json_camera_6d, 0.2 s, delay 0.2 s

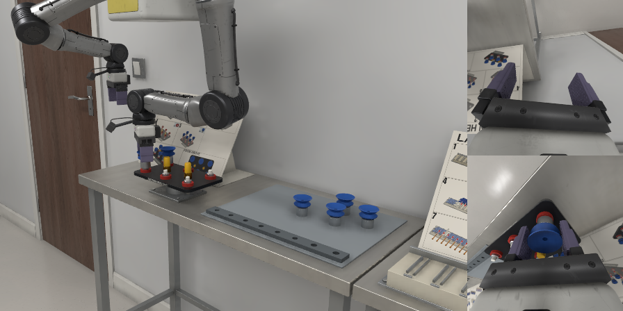R -277 1 1449, -1 97 26, -32 -25 91, 49. L -439 -212 1750, -1 97 26, -50 -23 83, 94. Base. Camera 489, 1 -97 -26
{"right": {"position": [-0.277, 0.001, 1.449], "rotation": [-0.946, 0.078, -0.314, -0.323, -0.249, 0.913], "gripper": 0.049}, "left": {"position": [-0.439, -0.212, 1.750], "rotation": [-0.864, 0.124, -0.489, -0.504, -0.230, 0.832], "gripper": 0.094}, "base": [0.000, 0.000, 0.000]}

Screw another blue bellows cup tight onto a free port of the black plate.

{"right": {"position": [-0.278, 0.001, 1.450], "rotation": [-0.805, -0.163, 0.571, 0.594, -0.210, 0.777], "gripper": 0.039}, "left": {"position": [-0.439, -0.212, 1.750], "rotation": [-0.864, 0.123, -0.489, -0.504, -0.231, 0.832], "gripper": 0.094}, "base": [0.000, 0.000, 0.000]}
